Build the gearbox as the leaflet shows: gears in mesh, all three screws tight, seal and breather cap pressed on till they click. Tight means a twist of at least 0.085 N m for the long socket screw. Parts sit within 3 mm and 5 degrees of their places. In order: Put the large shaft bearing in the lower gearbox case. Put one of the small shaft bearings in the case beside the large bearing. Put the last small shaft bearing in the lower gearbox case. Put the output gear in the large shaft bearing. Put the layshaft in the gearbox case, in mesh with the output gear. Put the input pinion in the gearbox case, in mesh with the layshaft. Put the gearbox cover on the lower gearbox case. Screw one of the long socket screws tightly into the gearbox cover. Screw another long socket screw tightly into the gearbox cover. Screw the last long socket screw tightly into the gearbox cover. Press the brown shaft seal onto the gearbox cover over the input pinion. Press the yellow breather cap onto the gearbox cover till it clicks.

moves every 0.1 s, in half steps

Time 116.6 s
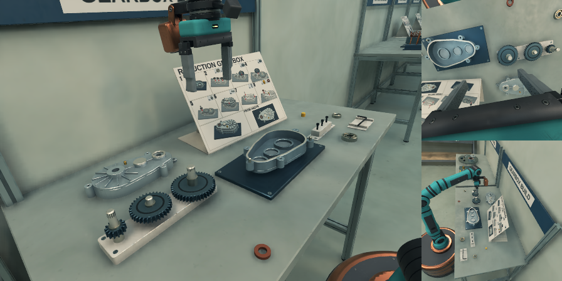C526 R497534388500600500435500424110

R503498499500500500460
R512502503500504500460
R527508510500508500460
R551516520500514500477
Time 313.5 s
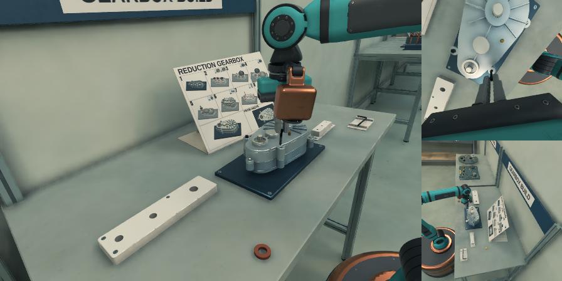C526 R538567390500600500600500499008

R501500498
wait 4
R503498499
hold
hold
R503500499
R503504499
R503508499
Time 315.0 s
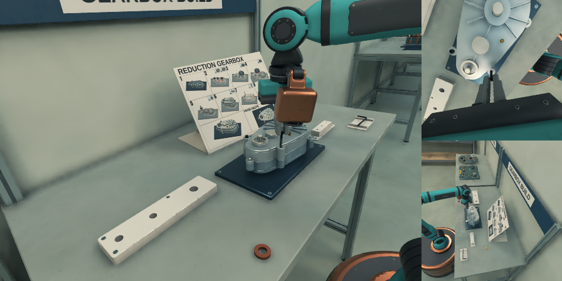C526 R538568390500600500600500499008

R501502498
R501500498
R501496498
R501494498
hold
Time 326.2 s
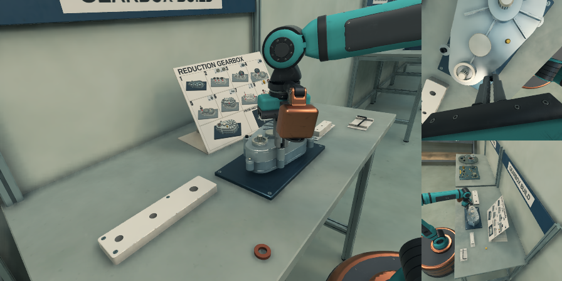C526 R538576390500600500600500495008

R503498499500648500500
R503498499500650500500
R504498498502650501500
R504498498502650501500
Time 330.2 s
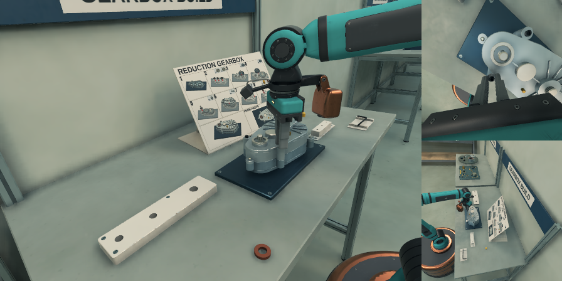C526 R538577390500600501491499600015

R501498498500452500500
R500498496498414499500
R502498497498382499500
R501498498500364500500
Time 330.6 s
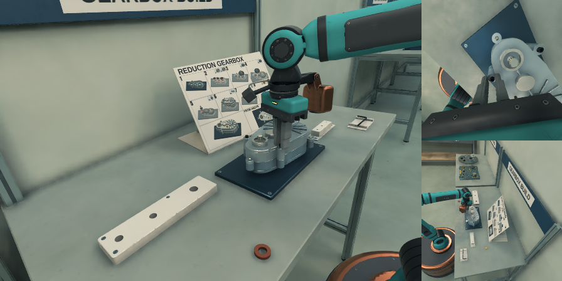C526 R538577390501600500449500586015

R501498498500356500500
R501498498500352500500
R501498498500352500500
R501498498500350500500
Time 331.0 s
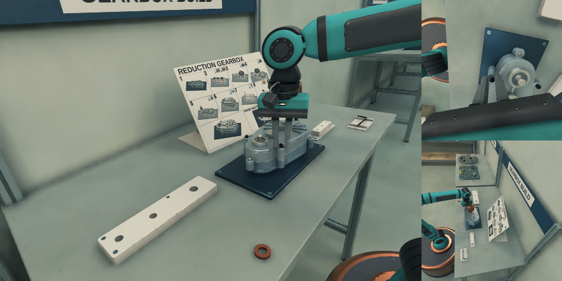C526 R538577390501600500403500525015

R503498499500350500500
R503498499500350500500
R503498499500350500500
R501498498499352502500
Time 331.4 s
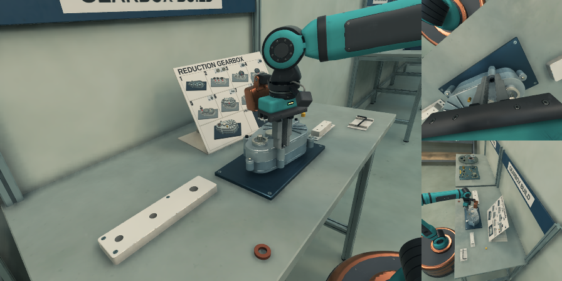C526 R538576390501600500415501447015

R501498498499352502500
R501498498499352502500
R503498499500350500500
R503498499500350500500
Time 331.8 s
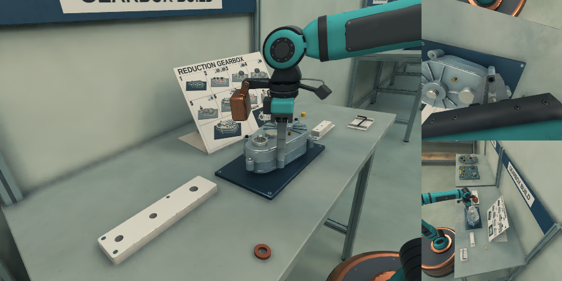C526 R538576390500600500479500402015

R503498499500350500500
R501498498500350500500
R500498500500350500500
R500498500500352500500
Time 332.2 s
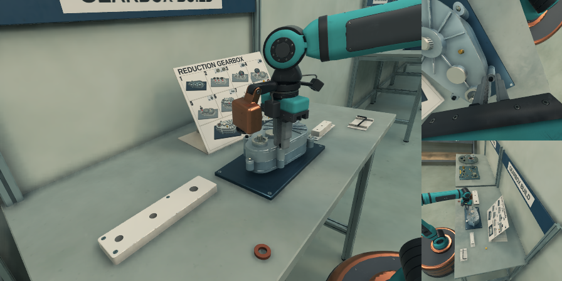C526 R538576390500600501557501418015

R500498500500352500500
R503498499498352499500
R503498499501350498500
R503498499501350498500
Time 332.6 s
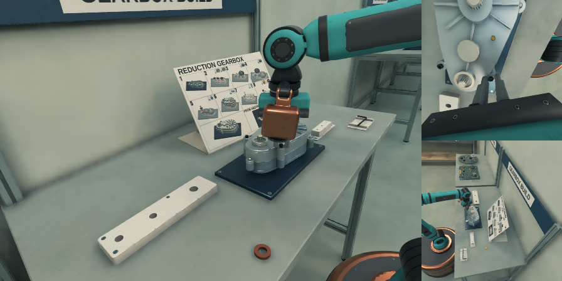C526 R538576390500600500599500483015

R501498498500350500500
R501498498498356499500
R501498498498392499500
R501498498501436498500
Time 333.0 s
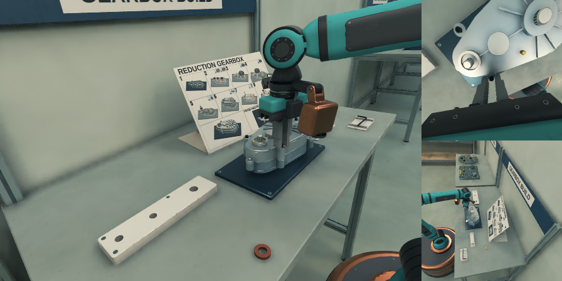C526 R538576390500600500585500552015

hold
hold
R503498499500498500500
hold
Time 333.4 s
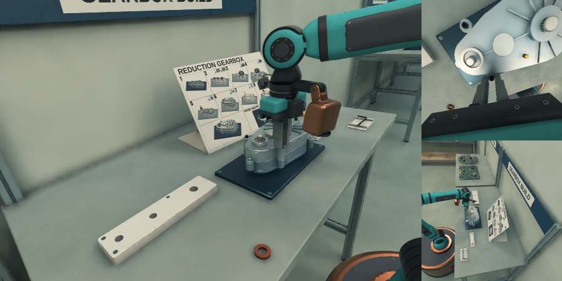C526 R538576389500600501582500558015

hold
hold
R500498500500500500485
hold
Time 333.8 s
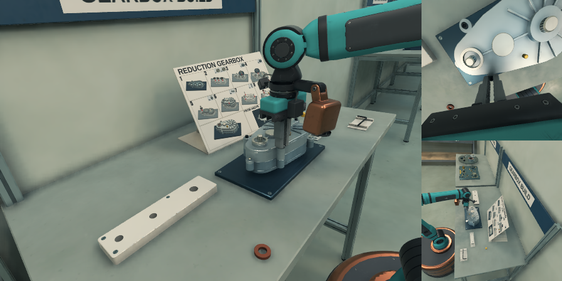C526 R538576390500600500581500558009

hold
hold
R500498500500504500500
R500498500502540501500
R500498500502584501500
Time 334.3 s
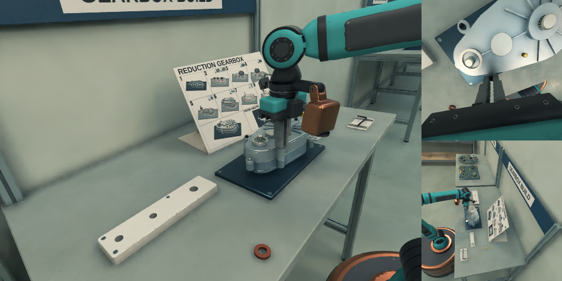C526 R538576390501600500586500551008

R500498500502622501500
R501498498502642501500
R501498498501648503500
R503498499501650503500
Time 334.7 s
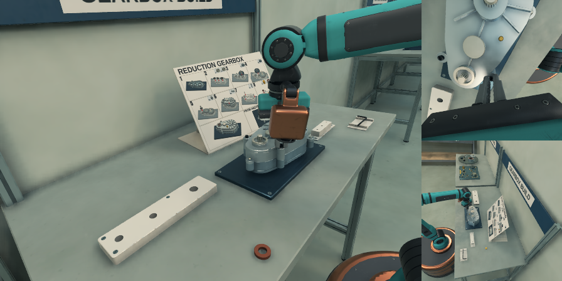C526 R538576390500600500598500480008

R503498499501650503500
R503498499500650500500
R503498499500650500500
R506498499500650500500
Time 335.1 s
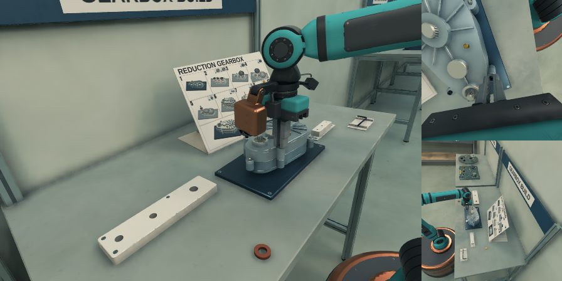C526 R537576390500600500553500415008

R506498499500650500500
R506498499500650500500
R507498497500650500500
R507498497500650500500
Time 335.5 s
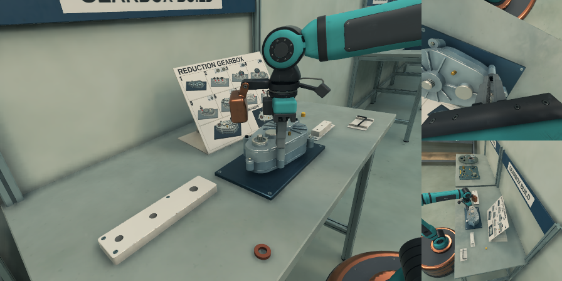C526 R537576390499600500476500403008

R505498496500650500500
R506498494498650499500
R506498494498648499500
R506498494498648499500
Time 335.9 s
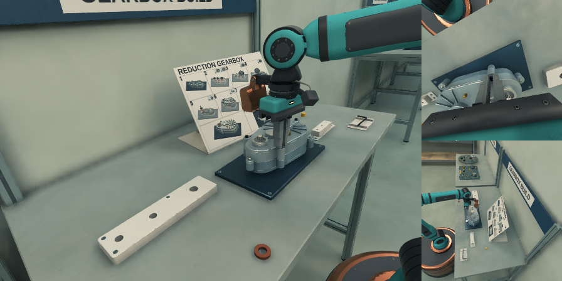C526 R537576390499600501413500450008

R504498493498650499500
R504498493498650499500
R504498493496650500500
R503498492497650501500
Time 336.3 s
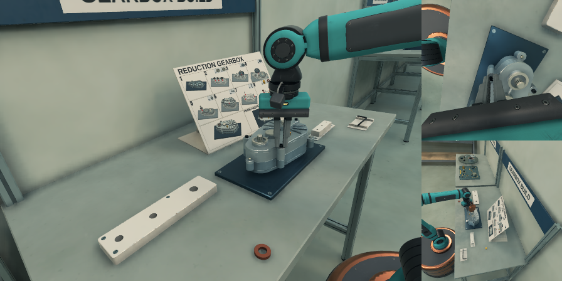C526 R538577390499600501404499528008

R502498494497650501500
R502498494497650501500
R502498494497650501500
R500498493497644501500
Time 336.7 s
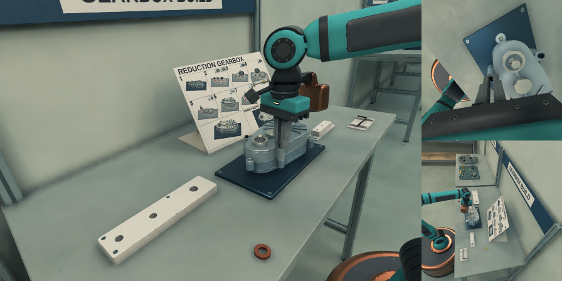C526 R538577390500600501445499584008

R499498494497608501500
R499498494497564501500
R499498494497528501500
hold
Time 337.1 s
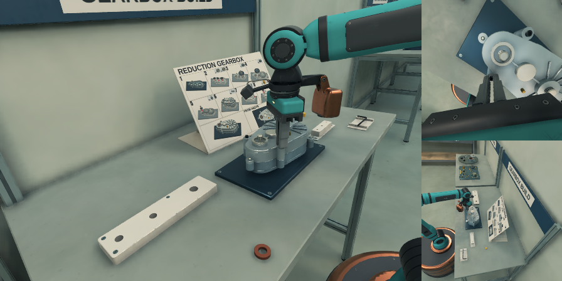C526 R538577390500600501490499599008

hold
hold
R501498498500500500500
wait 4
R501498498
hold
hold
hold
R501498498500500500514
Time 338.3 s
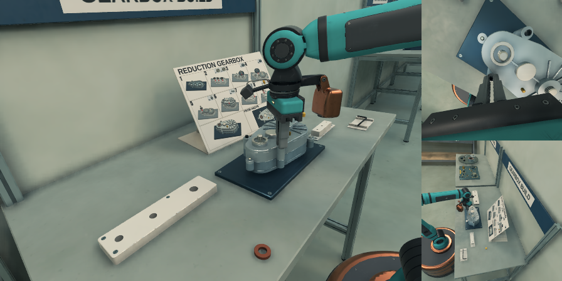C526 R538577390501600501491499600008

R501498498500500500507
hold
hold
R501498498499478502500
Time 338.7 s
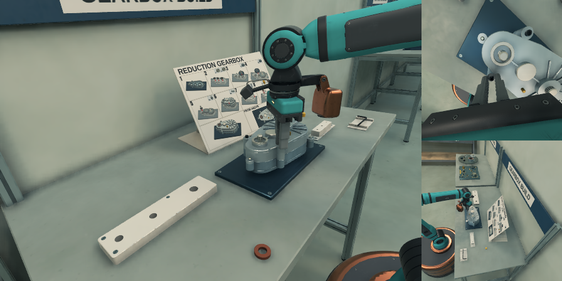C526 R538577390501600501491499600015

R499498497499442502500
R499498497499404502500
R499498497500376500500
R501498498500360500500
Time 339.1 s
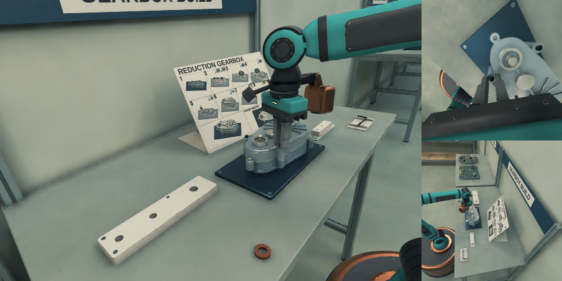C526 R538577390500600500453500588015

R501498498500354500500
R501498498500352500500
R501498498500350500500
R501496498500350500500
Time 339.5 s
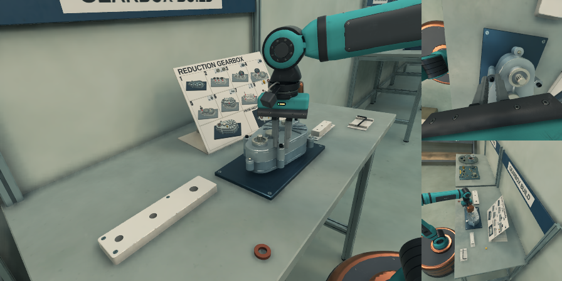C526 R538577390500600500408500538015

R503496499500350500500
R503498499500352500500
R503498499500352500500
R501498498500350500500
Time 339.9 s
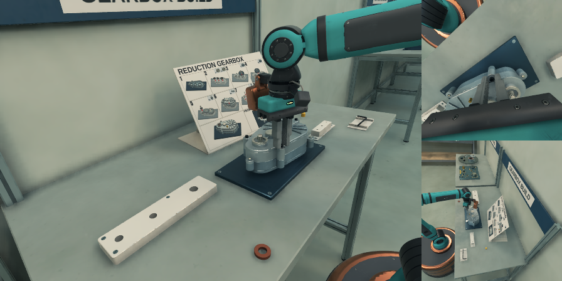C526 R538576390501600500413501451015

R501498498500350500500
R501498498499350502500
R503498499499352502500
R503498499499352502500
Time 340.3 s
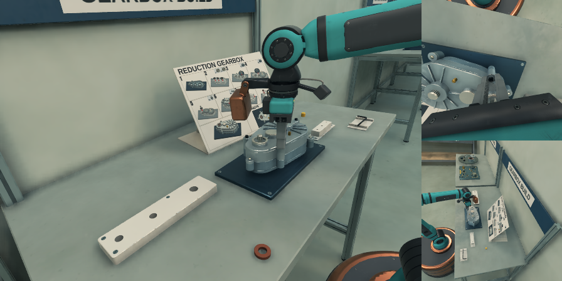C526 R538576390500600500476500403015

R503498499500350500500
R501498498500350500500
R501498498500350500500
R501498498500352500500
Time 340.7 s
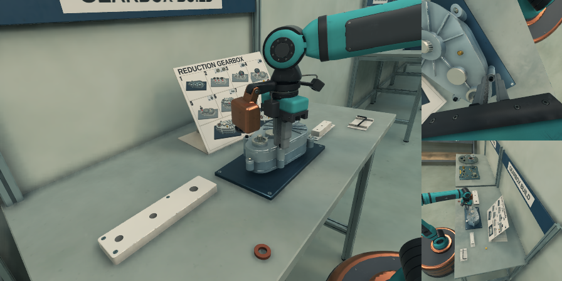C526 R538576390500600500553500415015

R503498499500352500500
R503498499500350500500
R503498499500350500500
R500498500501350498500
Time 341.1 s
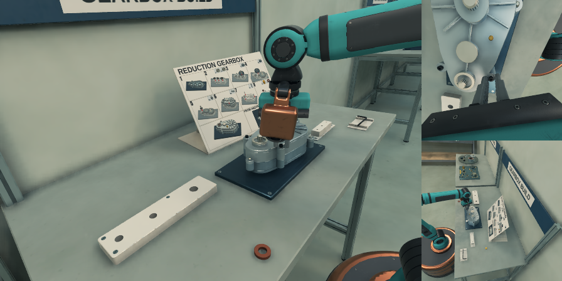C526 R538576390499600500598501480015

R500498500501352498500
R500498500501364498500
R501498498498404499500
hold
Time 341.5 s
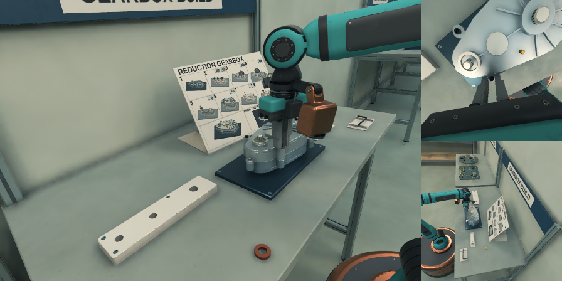C526 R538576390500600500586500551015

R501498498500480500500
hold
hold
hold
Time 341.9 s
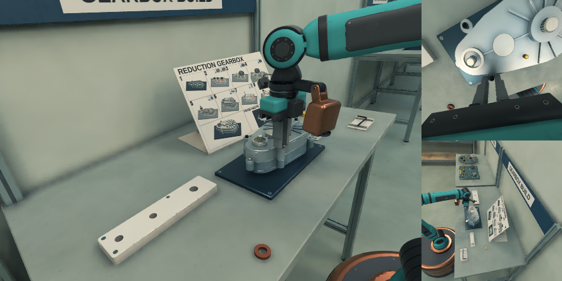C526 R538576390500600500581500558015

R503498499500500500485
hold
hold
hold
